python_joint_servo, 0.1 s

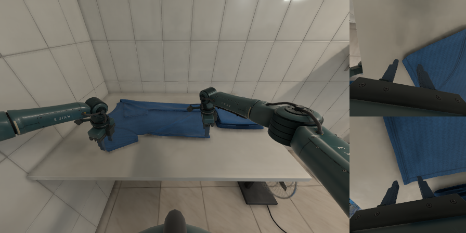R joints 85 15 -97 47 -93 84 -53, 614 -167 847, 1 -10 -99, 100 -6 1, 48. L joints 90 48 -105 84 -96 79 -64, 525 326 846, 2 14 -99, 98 -18 0, 48. Torso joints 358. Base. Head 0 36. Camera 117 0 1302, 81 0 -59, 0 -100 0
right.servo_j([1.477, 0.258, -1.686, 0.824, -1.632, 1.457, -0.925])
right.gripper.move(0.048)
left.servo_j([1.567, 0.842, -1.827, 1.458, -1.674, 1.376, -1.110])
left.gripper.move(0.048)
torso.move(0.358)
base.move(0.000, 0.000, 0.000)
head.move(0.001, 0.629)

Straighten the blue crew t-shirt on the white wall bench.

right.servo_j([1.475, 0.260, -1.686, 0.829, -1.632, 1.455, -0.922])
left.servo_j([1.563, 0.843, -1.825, 1.455, -1.673, 1.371, -1.113])
head.move(0.003, 0.629)
